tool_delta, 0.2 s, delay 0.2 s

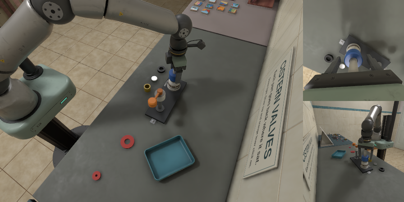R 82 540 503, 0 100 0, 15 0 -99, 81. Camera 646, -4 83 55, 100 4 0

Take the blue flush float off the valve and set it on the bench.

R500500505500500500500
